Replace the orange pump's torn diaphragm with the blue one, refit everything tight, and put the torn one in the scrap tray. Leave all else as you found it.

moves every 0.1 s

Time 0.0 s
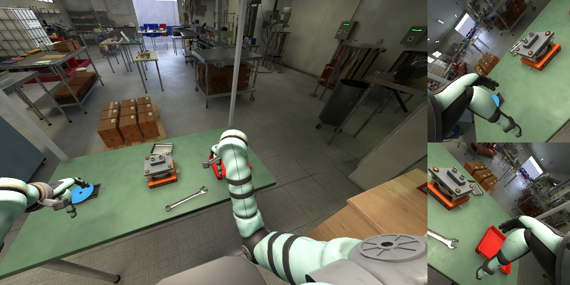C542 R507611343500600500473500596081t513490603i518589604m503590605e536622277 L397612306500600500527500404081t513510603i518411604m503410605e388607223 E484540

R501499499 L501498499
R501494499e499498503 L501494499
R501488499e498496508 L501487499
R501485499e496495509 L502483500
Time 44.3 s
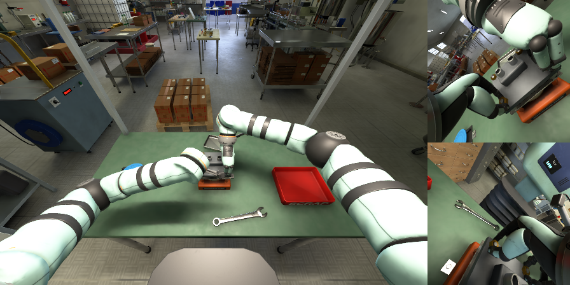C547 R516620325500600499492499400005t514527604i514551605m506538553e573569306 L491620325500600500509500400005t513473604i513448605m505462552e421597290 E500542

hold
R500499498500499500500 L499499499500498500500
R500499499500500500500
hold
Rt501511496i501489496 Lt501489497i502510497
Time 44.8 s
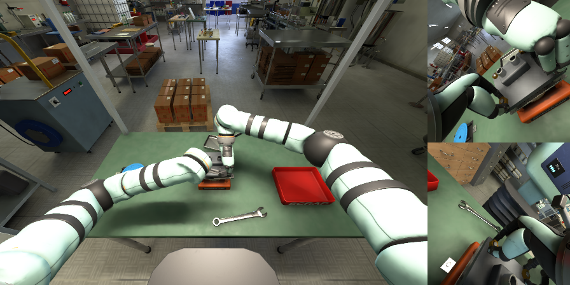C547 R516620325500600499495499400005t514527604i514551605m506538553e572568306 L490621325500600500513500401005t513473604i513448605m505462552e422598290 E500542

Rt500504499i500496499 Lt500496499i500504499
R500499498500502500500t500499500i500501500 L499499499500502500500t500501500i500499500
R500499499500512500500t500499500 L500498499500511500500t500501500i500499500
R500498499500524500500t500499500i500502500 L500497499500523500500t500502500i500498500
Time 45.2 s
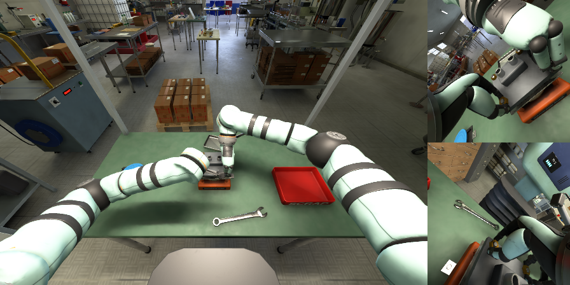C547 R516620325500600499482499402008t513524604i514552605m506538553e573569306 L491620325500600500500500400008t513475604i513447605m505462552e421597290 E500542

R500497499500537500500t500498500i500502500 L500497499500536500500i500498500
R500497498500547500500t500498500i500503500 L500497500500546500500
R500498498501551500500t500498500 L500497500500550500500t500501500
R500498498501552500500t501499500 L500497499500551499500
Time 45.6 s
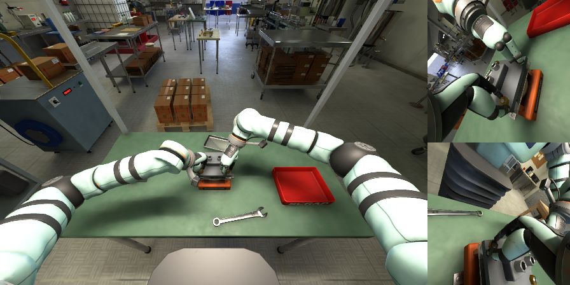C547 R516620325501600500422501437012t513522604i513555605m506538553e589573300 L491620325498600500436499423010t513476604i513445605m505462552e407590288 E500542

R500498499500553501500i500501500m500500501 L500498499499551499500m500500501
R500499499500553501500t500501500i500501500m500499504 L500498499499551499500t500501500m500501503e494488503
R500499499501551501500t499500500m500498506 L501498499500551498500i500499500m500501506
R500498500501550501500i499501500m500499506e519497488 L501498499500550498500m500500502
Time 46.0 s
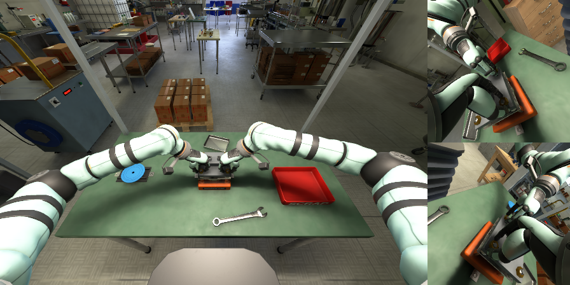C547 R516620325501600500401501512012t513522604i513556606m506536558e603572293 L491620325500600500401500490011t513477604i513444605m505463556e403584290 E500542

R500498500500548501500m500500505 L500498499500550499500t500501500m500500502
R500498500501547501500 L499498499500551500500m500500502
R501498500501547500500 L500499499500551500500
R501499500501548500500m499500501e485517504 L500499499500551500500
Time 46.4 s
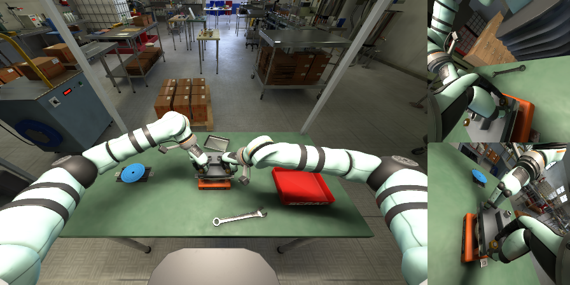C547 R516620325500600499434500575012t513522604i513557605m506536561e605574291 L490620325500600500422500563012t513477604i513444605m505463558e414580298 E500542

R500499499501550500500 L500499499500551500500m500500502
R499499499501551500500m500500501 L500499499500550500500
R499499498501548500500 L499499499501547501500m500500502
R500499498501541499500 L499500498501540501500m500500502
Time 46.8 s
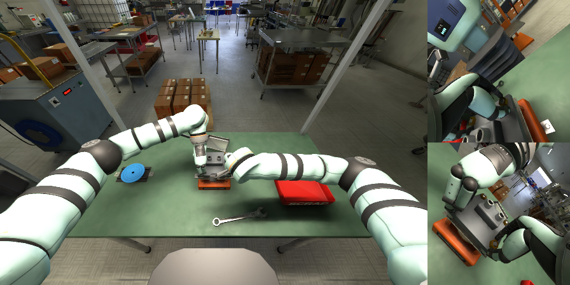C547 R516620325499600500501500600012t513522604i513557605m505536562e593581295 L490620325501600500485500599012t513478604i513444605m506463560e430574305 E500542

R500499499501524499500 L500499498500523501500
R499499499 Lm500500502
R500499498500501499500 L500499498
L499499498501500500500
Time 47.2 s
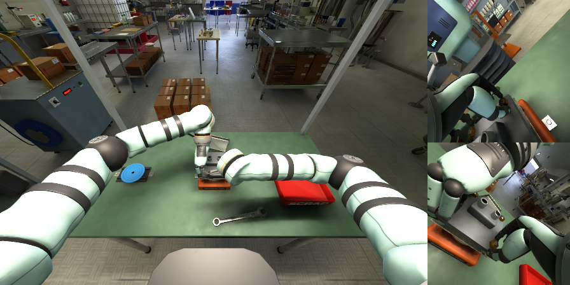C547 R516620325499600501515499599012t513522604i513557605m506536562e588582297 L490621325500600500498500600011t513478604i513444605m506463562e435572307 E500542

R500499499
hold
hold
Rt500502500i500496500 Lt500498500i500502500
Rt500504500i501494500 Lt500496500i500504500
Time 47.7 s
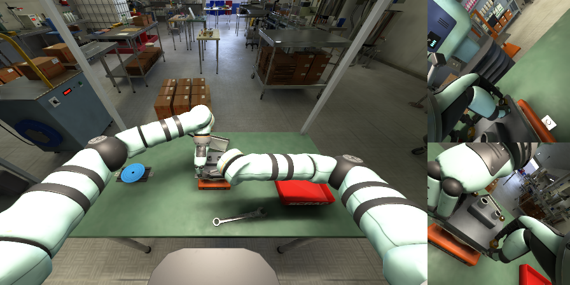C547 R516621325500600501515500599010t513523604i513555606m506536562e588582297 L490621325500600500498500600010t513477604i513445605m506463562e435572306 E500542

Rt500504500
Rt500504500i500498500 Lt500496500i500504500
Rt500504500 Lt500499500i500501500
R499498499500498500500t500503499i501493498 L500498499500498500500t500494498i501507498m500500498
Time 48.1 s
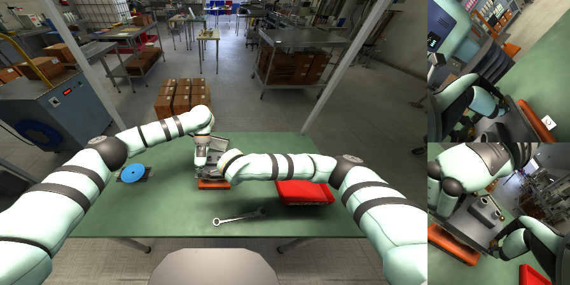C547 R516621325500600500515500599006t513526605i513554606m506536562e588582297 L490621325500600500497500600007t513475604i513447605m506463562e435572306 E500542

R499498499500488500500t501509497i502487496m500500498 L500498499500489500500t501488496i502512496m500500497
R500498499500477500500t501514495i503482494m500500497 L500499499500477500500t501486495i502514495
R500498499499464500500 L500498499500464500500t501486496i502514495m500500497e476515490
R499498499499454500500m500500497 L500498499500455500500
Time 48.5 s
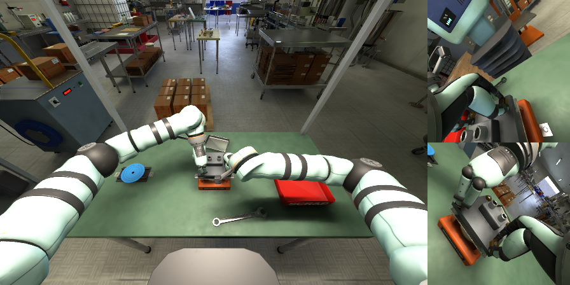C547 R516621325500600499472501596004t513527604i514551606m506536559e595581294 L490621325500600500456500590004t513473604i513449605m506463559e428576304 E500542

R499498499500450500500m500500497 L500498499500450500500m500500497
R500498499500449500500t501514495 L500498499500449500500
R500498499500451501500m500500497 L500499499500449500500
R499499498499453501500 L500498499500449499500m500500498
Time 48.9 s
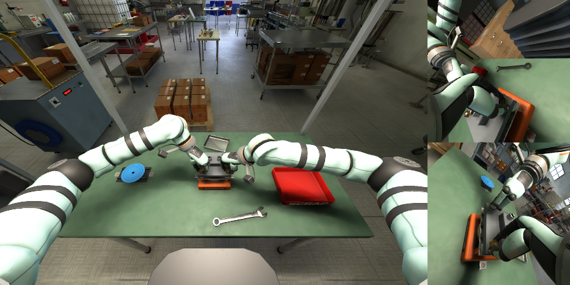C547 R516621325500600500414500550004t513527604i514551606m506536556e606574290 L491621325499600500405499532004t513473604i513449605m506463556e412582296 E500542

R499498498499452500500 L500498499501449499500
R499498497500452500500t502514495m500500498 L500499499500450500500e480506484
R500499497500450500500 L500498500500450500500m500500498
R500499498499448500500 L499498501500450500500e497509493
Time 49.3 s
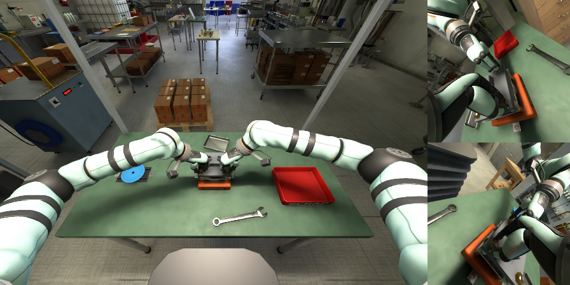C547 R516621325501600500402500478004t512527604i514551606m506536554e602571294 L491620325499600500410499457004t513473604i513449605m506463554e402584289 E500542

R500498498499447500500t503515495m500501499 L499499500501450500500
R500498499500447500500 L499499500501450500500
R500499499500447500500 L499498500500450500500
R500498499500448500500 L499499499500449500500e532516509
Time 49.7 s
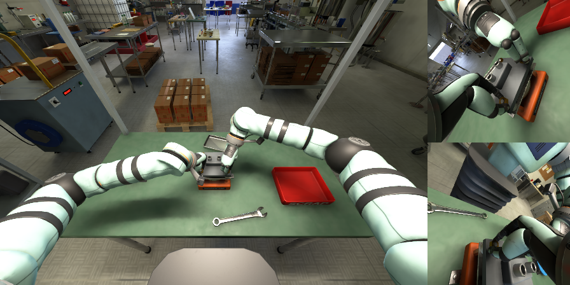C547 R516620325499600500449499414005t513526604i514550606m506537553e585570302 L491620326500600499465499406004t514473604i513449605m506463554e408589290 E500542

R500498499500453499500 L499499499501453500500
R500499498500460499500 L499499498501460501500
R501499498500476499500 L500499498501477501500
R500498499501492499500 L500499499501492501500
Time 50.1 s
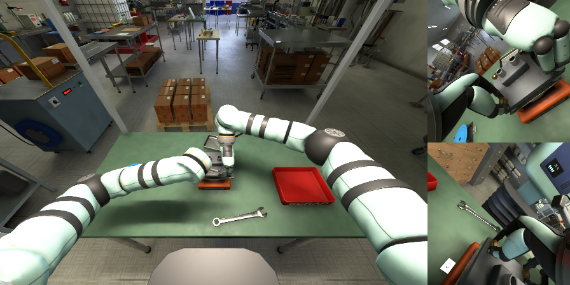C547 R516620325500600499495499400005t514526604i514550606m506537553e572567306 L491620325500600500512500401004t513473604i513449605m506463554e421595292 E500542

hold
L499499499500500500500
hold
hold
R500499499500500500500t501511497i501489496 Lt501490497i502510497m500499499
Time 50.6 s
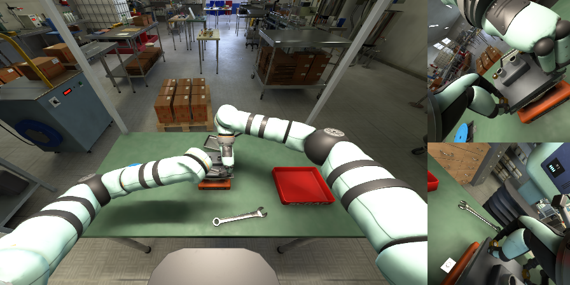C547 R516620325500600500495500400005t514526604i514550606m506537553e572567307 L491620325500600500512500401004t513473604i513449605m506463554e421595293 E500542

R500499499500502500500t500504499i500496499 L499499499500501500500t500496499i500504499m500500499
R500498499500512500500t500499500i500501500 L499498499499511500500t500501500i500499500m500501500
R500498499500524500500t500499500 L500498499499524500500t500501500i500499500m500501501
R500498499500537500500t500498500i500502500 L500497499500536500500t499502500i500498500
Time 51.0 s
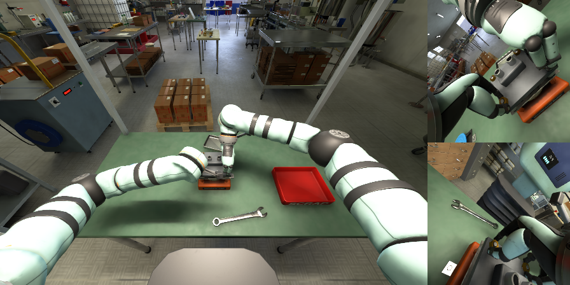C547 R516620325500600499476499403008t513525604i513552606m506537553e576568306 L491620325500600499495499400007t514474604i513447605m506463553e417593292 E500542

R500497498501548500500i500502500 L499497500500546500500t500502500i500498500
R500497498501552500500t501497500i500503500 L500497500500550499500t500502500
R500498498500552501500 L501497499500551499500t500502500
R500499498500553501500 L501497499500551498500t500501500
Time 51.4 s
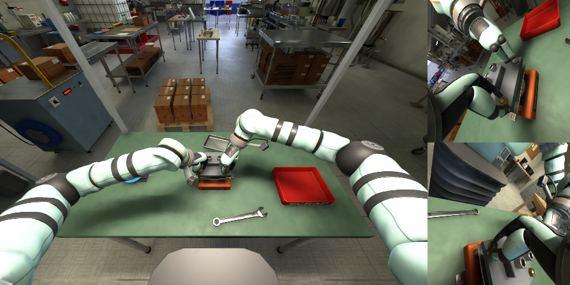C547 R516620325501600500416500446012t514522604i513555606m506537553e593571299 L491620325498600499429498429010t514477604i513445605m506463554e404586289 E500542

R500499499501553501500t500501500i500502500m500499504 L500497499500550498500t500501500m500500501
R500498499501551501500t499501500m500499506 L500497499500551499500t499501500i500499500m500500505
R500498499500550501500m500499507 L500498500500551499500e513495512
R500498500500547501500t499500500m499500505e509500493 L500498500500551498500m500500504
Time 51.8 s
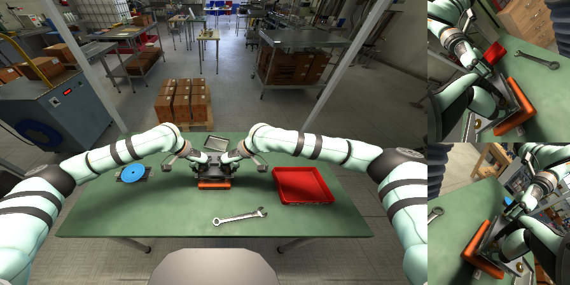C547 R516620325501600500403501522012t513522604i513557606m506536559e605569292 L490620325499600500400499499011t513478604i513444605m506464557e404581292 E500542

R500498501501545501500m499500503 L500498499500551499500
R501499501501546500500i499500499 L500498499500551499500m499500502
R500499499501548500500m500500501 L500499499500551500500
R500499499501551500500 L500499499500551500500m500500502
